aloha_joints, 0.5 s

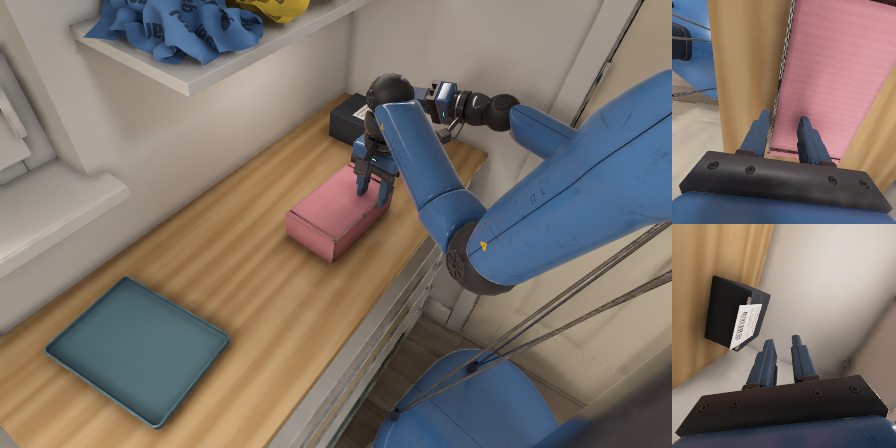R joints 5 -8 98 59 -22 -2, 592 -187 156, 95 24 -20, 4 54 84, 24. L joints -25 12 92 0 -104 -57, 471 32 74, 1 0 -100, 99 14 1, 40. Torso joints 738. Base. Camera 93 560 674, 45 -51 -73, -70 -71 6
[-0.441, 0.218, 1.600, -0.004, -1.812, -0.993, 0.42, 0.085, -0.146, 1.713, 1.032, -0.386, -0.030, 0.25, 0.738, 0.000, 0.000, 0.000]

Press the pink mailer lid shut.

[-0.440, 0.219, 1.589, -0.001, -1.808, -0.993, 0.42, 0.072, -0.161, 1.736, 0.517, -0.489, 0.981, 0.25, 0.738, 0.000, 0.000, 0.000]
